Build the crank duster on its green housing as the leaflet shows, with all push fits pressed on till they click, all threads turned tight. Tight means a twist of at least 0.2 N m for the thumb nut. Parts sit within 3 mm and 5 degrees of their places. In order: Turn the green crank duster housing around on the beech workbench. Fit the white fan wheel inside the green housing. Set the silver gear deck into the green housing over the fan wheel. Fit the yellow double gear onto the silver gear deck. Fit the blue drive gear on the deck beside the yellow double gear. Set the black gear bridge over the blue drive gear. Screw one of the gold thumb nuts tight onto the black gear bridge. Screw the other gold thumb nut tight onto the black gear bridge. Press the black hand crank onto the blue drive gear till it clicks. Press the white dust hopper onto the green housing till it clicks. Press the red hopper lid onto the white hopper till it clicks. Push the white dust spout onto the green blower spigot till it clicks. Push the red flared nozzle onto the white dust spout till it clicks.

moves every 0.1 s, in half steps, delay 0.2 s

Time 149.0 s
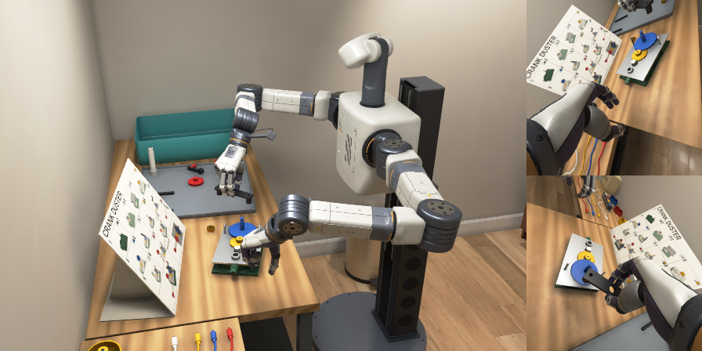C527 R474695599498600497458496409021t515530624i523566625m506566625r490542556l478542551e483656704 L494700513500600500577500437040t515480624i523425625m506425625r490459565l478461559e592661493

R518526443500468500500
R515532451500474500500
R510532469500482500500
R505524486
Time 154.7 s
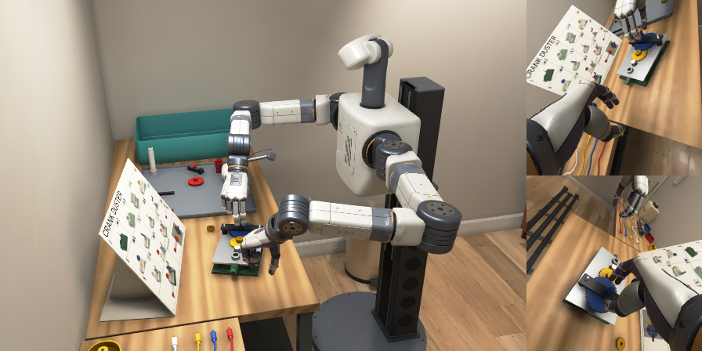C527 R478709584500600496490496401038t515520624i523573625m506574625r490540566l479539559e482666692 L494700513500600500577501437040t515480624i523425625m506425625r490459565l478461559e592662493

Rt500497500i500504501m500497498
Rt500488501i498514502m499484489
Rt500477501i495525501m499473471
Rt500473499i494526498m500476461
Rt500479497i493518496m501487466
Ri496508497
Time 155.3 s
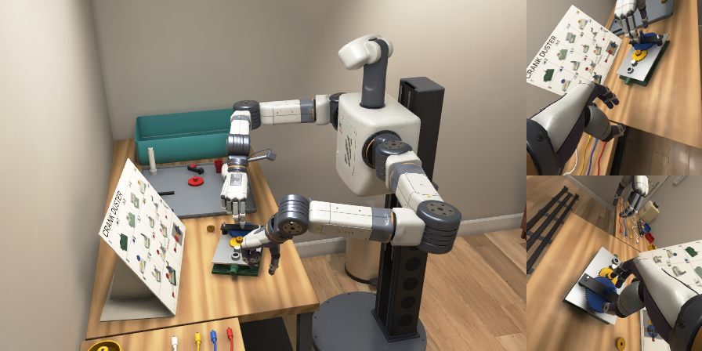C527 R478709584500600496490496401053t515503626i520594627m505551605r490540566l479539559e482666692 L494700513500600500577501437040t515480624i523425625m506425625r490459565l478461559e592662493

Rm500498492
Rm500500494
Rm500500496
hold
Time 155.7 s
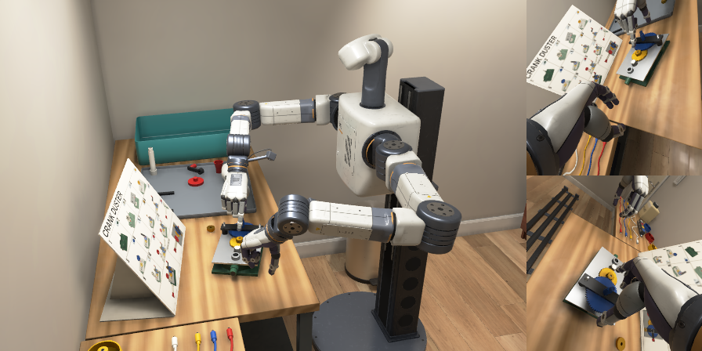C527 R479709584500600496490496401070t515488623i515603625m506543578r490540566l479539559e482666692 L494700513499600500577501437040t515480624i523425625m506425625r490459565l478461559e592662493

hold
hold
R495484506500498500500t500515502i499490501
R486470512t500517502i499488501
R466460525501496499500t500515501i500490500
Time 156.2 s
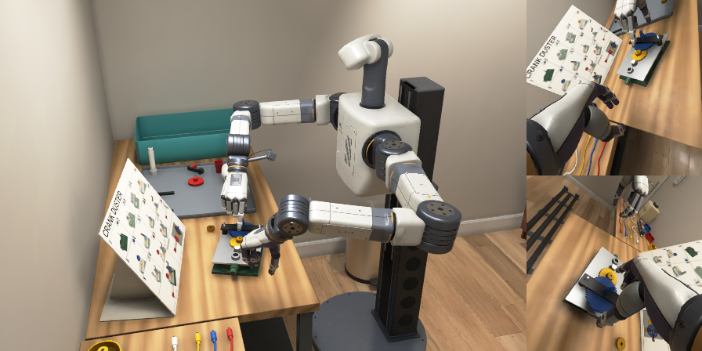C527 R478708584500600496491496401066t515491623i515600625m506543575r490540566l479539559e482666692 L494700513500600500577501437040t515480624i523425625m506425625r490459565l478461559e592662493

R446462540501494499500t500511500
R428478554503492500500t500511500i500494499
R419498561503490500500t500513500i500490500
R419520561503488500500t500511500i500489500e504514528
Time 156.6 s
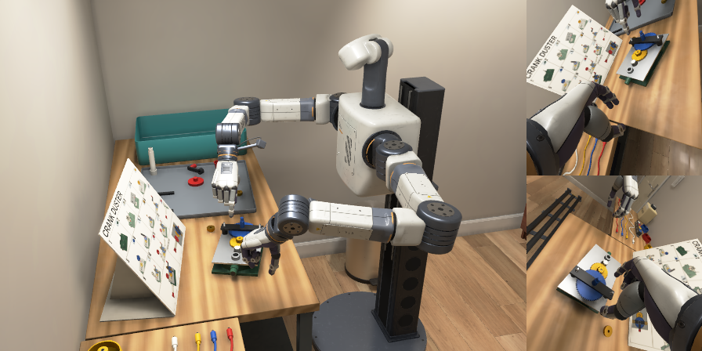C527 R468700592501600497495497400042t515509625i515589626m506543575r490540566l479539559e482664697 L495700513499600500577501437040t515480624i523425625m506425625r490459565l478461559e592662493

R427538555504490501500t500502500i500489500
R450560539t500502500i500495500
R472572521501496501500t500498500i500499500
R489560509500498500500t501505499i501494499m500500499r500500499
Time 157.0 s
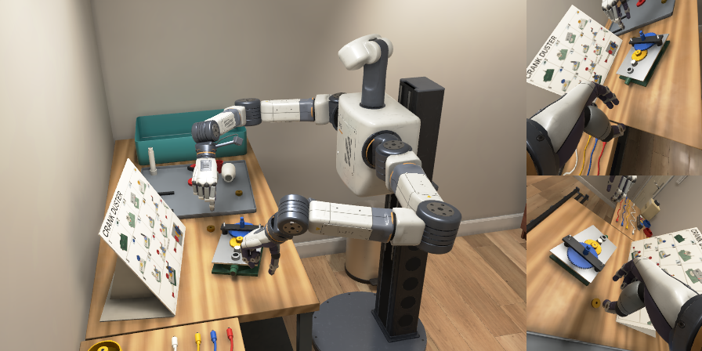C527 R453708604501600499501499400027t515517625i515576626m506543574r490540566l479539559e483669702 L494700513499600500577501437040t515480624i523425625m506425625r490459565l478461559e592662493

R497538503t500502500i500498500m500501500r500499500
R500520500t501507499i501492499m500500499r500500499
R501510499t500499500i500501500m500500501r500500501
Rt500499500
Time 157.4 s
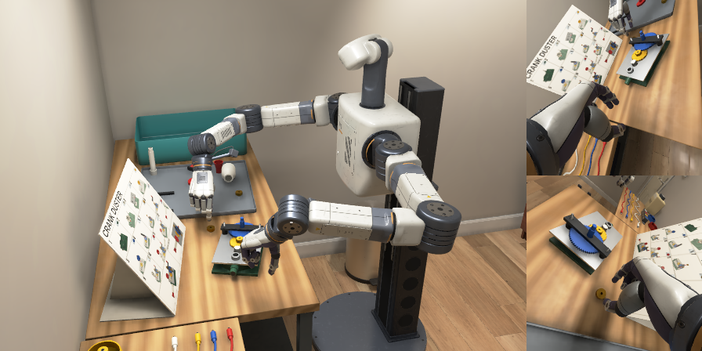C527 R452718605501600499502499400022t515521624i515573625m506544574r490540566l479539559e483674702 L494700513499600500577501437040t515480624i523425625m506425625r490459565l478461559e592662493

hold
R500500500
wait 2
R500512500501500501500
R500526497
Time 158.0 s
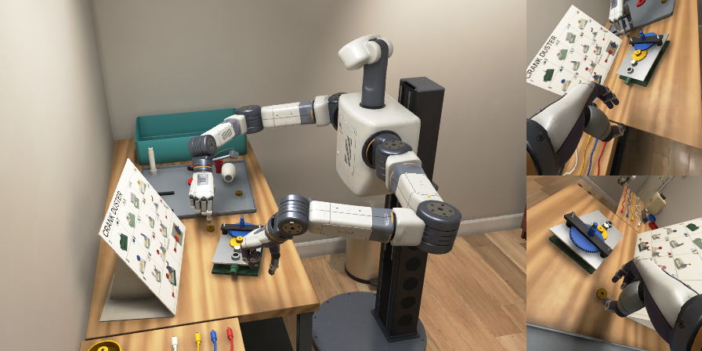C527 R452718605501600499502499400023t515520624i516574625m506543575r490540566l479539559e483674702 L494700513499600500577501437040t515480624i523425625m506425625r490459565l478461559e592662493

R500538497e501512496
R500542500t500504500i500496500e501512499
R500540500
R500532500t500501500i499500500
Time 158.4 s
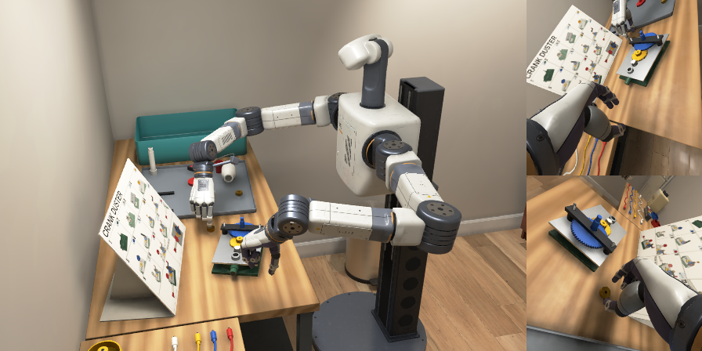C527 R452725605500600500502500400022t515521624i516573625m506543575r490540566l479539559e484677702 L494700513499600500577501437040t515480624i523425625m506425625r490459565l478461559e592662493

R500518500t500505499i500496499m500500499r500500499
Rt500499500i500501500
Rt500504499i500496499
Rt500503501i500498501
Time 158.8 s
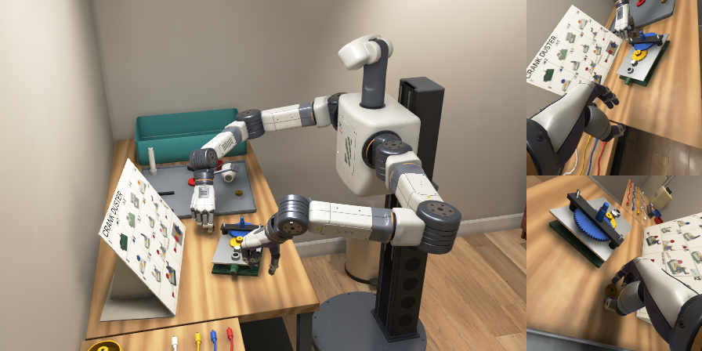C527 R452730604500600500502500400017t515524624i516570625m506543574r490540566l479539559e484679702 L494700513499600500577501437040t515480624i523425625m506425625r490459565l478461559e592662493

hold
Rt500503501i500497501m500500501
Rt500505500i500495500
Rt500506500i500494500
Rt500504499i500496499
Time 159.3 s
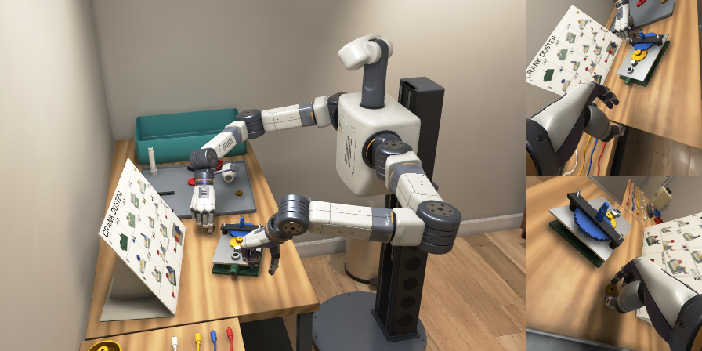C527 R452729605500600500502500400012t515528625i516567626m506543574r490540566l479539559e484679702 L494700513499600500577501437040t515480624i523425625m506425625r490459565l478461559e592662493

Rt500508497i500492497m500500498r500500499l500500499
Rt501513496i502487496m500500497r500500497l500500497
Rt501514496i502487496m500500497
Rm500500497r500500497
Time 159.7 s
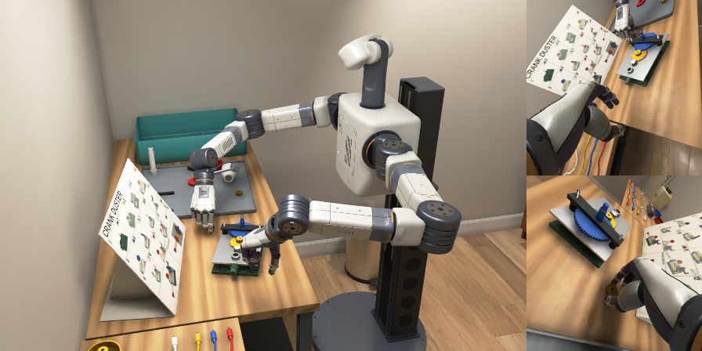C527 R452729605500600500502500400010t515529625i515566625m506543574r490540565l479539559e484679702 L494700513499600500577501437040t515480624i523425625m506425625r490459565l478461559e592662493

Rm500500497r500500497l501501498
Rm500500497l501501498
Rm500500497r500500497l501501498
R500496500m500500497r500500497l500500498
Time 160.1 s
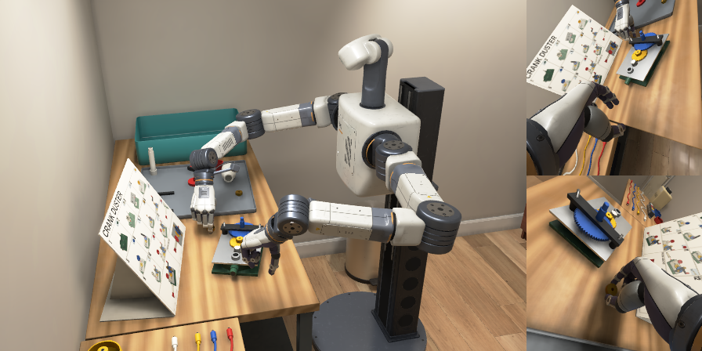C527 R452729605500600500502500400009t515530624i516565625m506544570r490540561l479540555e484679702 L494700513499600500577501437040t515480624i523425625m506425625r490459565l478461559e592662493

R500484500
R500466500m500500497r500501498l500500498
R503442500
R506420497
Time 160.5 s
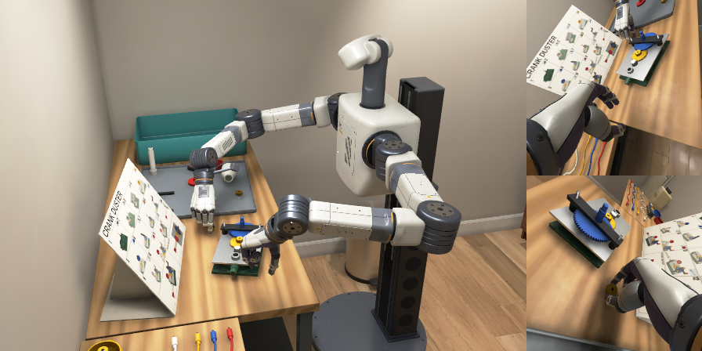C527 R452727605500600500502500400009t515530624i516565625m506544566r490540558l479540553e484678702 L494700513500600500577501437040t515480624i523425625m506425625r490459565l478461559e592662493

R512404492m500501498r499501499l500501499
R524402486e493442493
R540408477
R556418470r500501499
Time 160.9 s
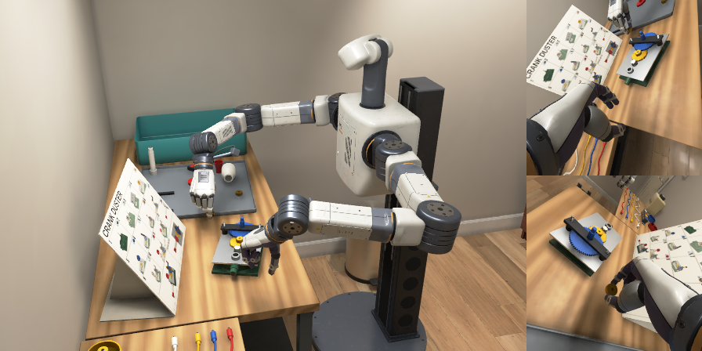C527 R453710604500600500502500400010t515530624i515565625m506544564r490541557l478541552e483668702 L494700513500600500577500437040t515480624i523425625m506425625r490459565l478461559e592662493

R568430462500498500500
R575440458
R580450455500498500500
R585456453
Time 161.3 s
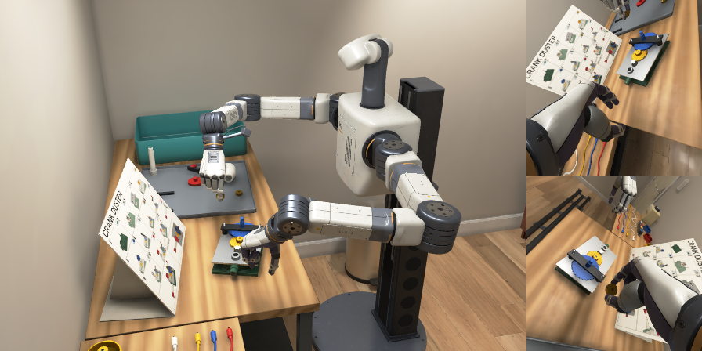C527 R466693597500600500503500400010t515530624i515565625m506545563r490542556l478542551e482659698 L494700513500600500577500437040t515480624i523425625m506425625r490459565l478461559e592662493

R586472452501498499500e501464460
R585492453e501474457
R564534464500498500500
R540572477
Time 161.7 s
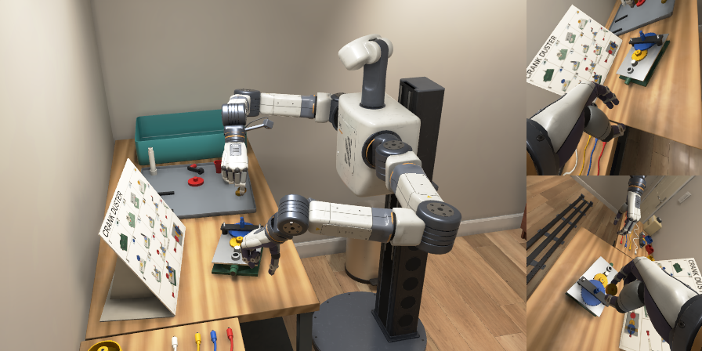C527 R484685586500600501504501400010t515530624i515565625m506545563r490542556l478542551e482652689 L495700513500600500577500437040t515480624i523425625m506425625r490459565l478461559e592662493

R519588491
R508582497
R504558498
R501534499e500514500
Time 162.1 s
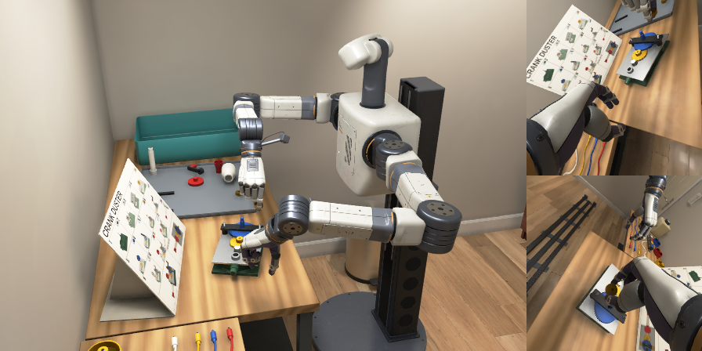C527 R492700582500600501505501400010t515530624i515565625m506545563r490542556l478542551e481661687 L494700513500600500577500437040t515480624i523425625m506425625r490459565l478461559e592662493

R500518500e500504500
R499508501e500502503
R499504501
hold
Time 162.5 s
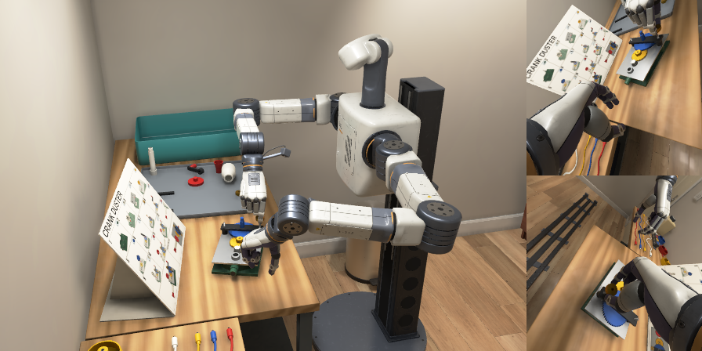C527 R492707582500600501505501400010t515530624i515565625m506545563r490542556l478542551e481663687 L495700513499600500577501437040t515480624i523425625m506425625r490459565l478461559e592662493

hold
hold
hold
R500502500
R500506500
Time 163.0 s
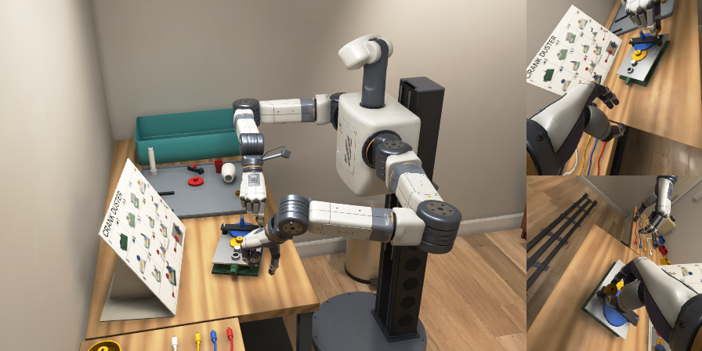C527 R492707582500600501505501400010t515530624i515565625m506545563r490542556l478542551e481663687 L494700513500600500577501437040t515480624i523425625m506425625r490459565l478461559e592662493

R500510500499500499500
R500512500
R499512501
R500512500
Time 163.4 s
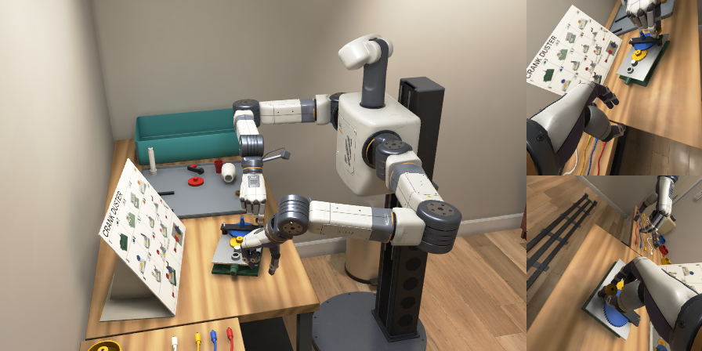C527 R492709582500600500505500400010t515530624i515565625m506545563r490542556l478542551e482665687 L494700513500600500577501437040t515480624i523425625m506425625r490459565l478461559e592662493

R500512500
R500512500
R500510500
R500508500
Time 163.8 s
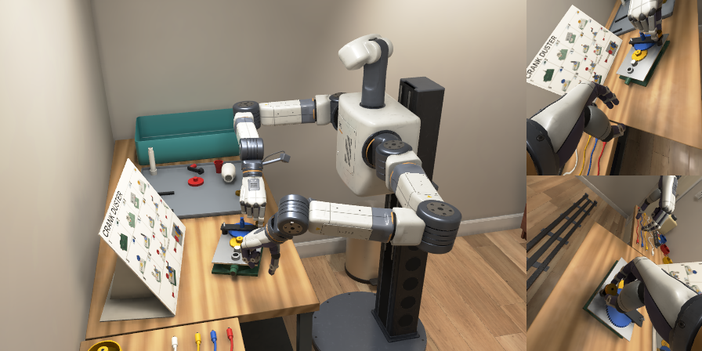C527 R492712582500600500505500400010t515530624i515565625m506545563r490542556l478542551e482666688 L494700513499600500577501437040t515480624i523425625m506425625r490459565l478461559e592662493

R500500500
hold
hold
R500500500
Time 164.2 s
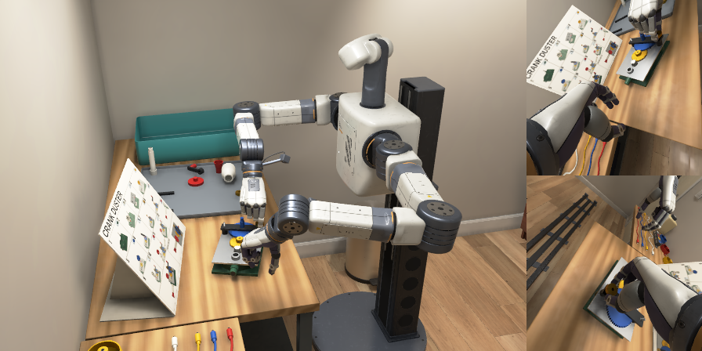C527 R492712582500600500505500400010t515530624i515565625m506545563r490542556l478542551e482666688 L494700513500600500577501437040t515480624i523425625m506425625r490459565l478461559e592662493

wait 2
R500500500500506500500
R500500500500514500500
R500500500500528500500
R500500500500542500500
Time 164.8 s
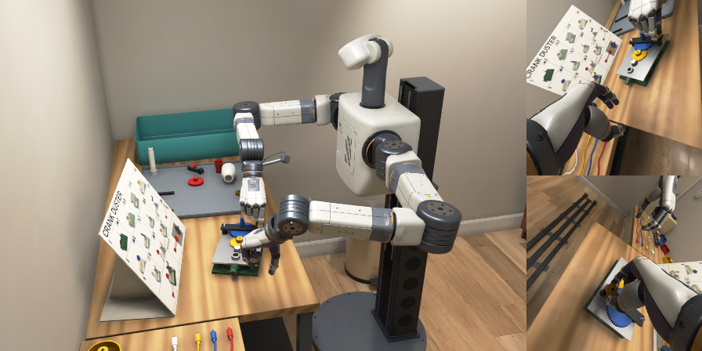C527 R492712582500600500502500400010t515530624i515565625m506545563r490542556l478542551e482666688 L494700513500600500577501437040t515480624i523425625m506425625r490459565l478461559e592662493

R500502500500566500500e501504487
R500502500501586501500
R500500500500596500500
R499500499500600500500
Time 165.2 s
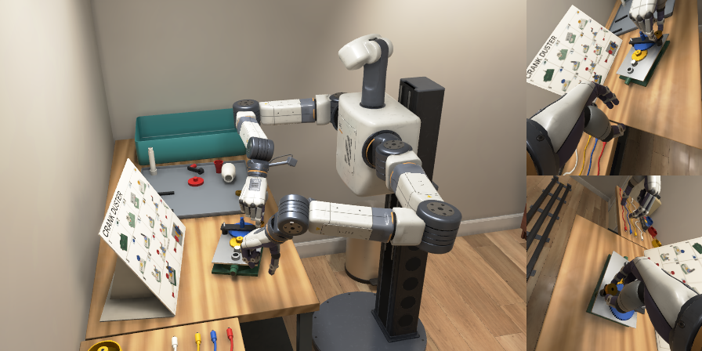C527 R492712582500600500464500407010t515530624i516565625m506545563r490542556l478542551e482665685 L494700513499600500577501437040t515480624i523425625m506425625r490459565l478461559e592661493

R499500499500602500500e511492420
R499500499501602501500
R499500499501602501500e524484407
R499500499500602500500e529466410 Le500500500
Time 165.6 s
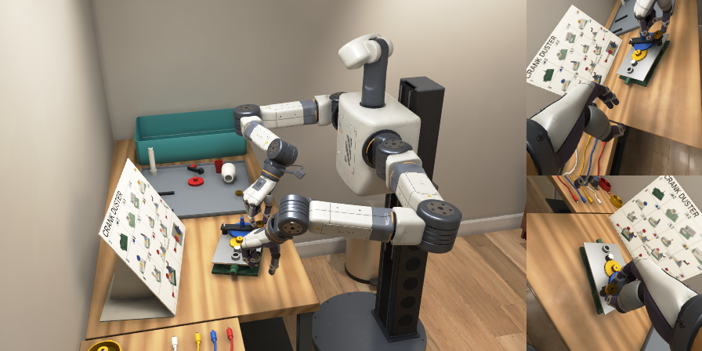C527 R492712582500600499411500455010t515530624i516565625m506545563r490542556l478542551e484665669 L495700513500600500577500437040t515480624i523425625m506425625r490459565l478461559e592662493

R500500500500602500500e535454412
R499500501503598500500t501511497i501490498r500501500e535466424
R497500500503574500500t500504499i500496499
R499502499500542500500t500499500i500501500r500499500e516498471
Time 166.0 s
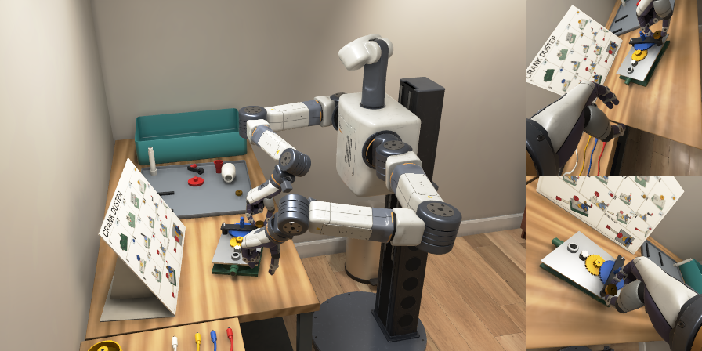C527 R492712582499600499404500527010t515529624i516565625m506545563r490542556l478542551e490658651 L495700513499600500577500437040t515480624i523425625m506425625r490459565l478461559e592662493

R500502500500514500500t500498500i500503500r500499500
R501500501501492499500t501497500i500504500
R500500500501474499500
R500500500500458500500t500497500i500501500m500500501
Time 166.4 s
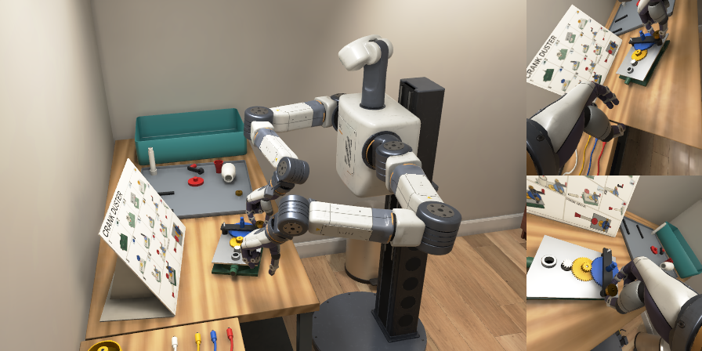C527 R492712582499600500414499551014t514527625i515567625m506545563r490542556l478542551e492657648 L494700513499600500577501437040t515480624i523425625m506425625r490459565l478461559e592662493

R500500500500430500500t500498500m500499505r500498503l500499504
R500500500499406499500i500501500m500500506r500499506l500499503
R499500501499392499500i500501500m500500506l501498506e464506592
R500500503499390499500m500500503r500500503l501499504
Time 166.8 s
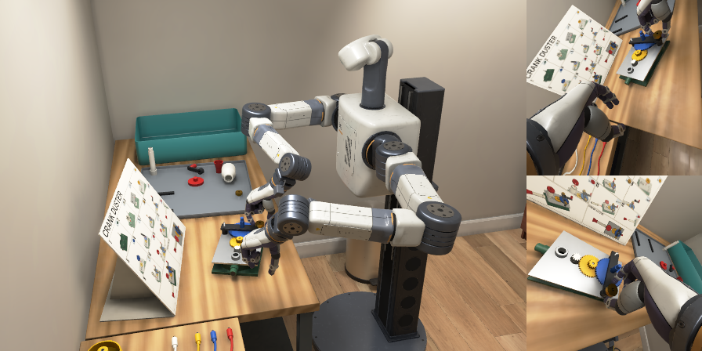C527 R492712581500600501401500513017t514524625i515569625m506544566r490540558l478541553e488655658 L494700513499600500577501437040t515480624i523425625m506425625r490459565l478461559e592662493

R500500500500390500500m500500502r500500502l501499504
R500500500500390500500m500500502r500500502l500500502
R500500500499396499500m500500502r500500502e489512580
R500500500497402497500m500500502r500500502l500500501
